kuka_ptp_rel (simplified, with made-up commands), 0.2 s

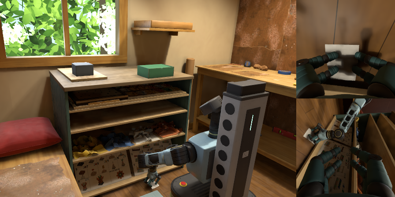R joints 46 82 -91 136 -119 -17 170, 370 -87 306, 50 85 -14, 7 12 99, 21, tips 19 -18 131, 19 19 131, -19 19 131, -19 -19 131. L joints 59 23 -99 67 70 -60 -29, 477 133 8, 0 0 -100, -17 99 0, 32, tips 19 26 114, 19 -23 113, -19 -23 113, -19 22 113. Torso joints 37. Base. Camera -752 958 1180, 81 -50 -29, -51 -86 4

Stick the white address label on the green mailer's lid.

R: GRIP(21.7)
L: PTP_REL {A1 1.24, A2 1.48, A3 -1.65, A4 3.33, A5 0.13, A6 0.16, A7 2.12}
L: GRIP(43.9)
L: SET_thumb({thumb_x -0.2, thumb_y 3.0, thumb_z 0.2})
L: SET_index({index_x 0.0, index_y -4.0, index_z 0.8})
L: SET_middle({middle_x 0.0, middle_y -3.7, middle_z 1.0})
L: SET_ring({ring_x 0.0, ring_y 4.1, ring_z 0.7})
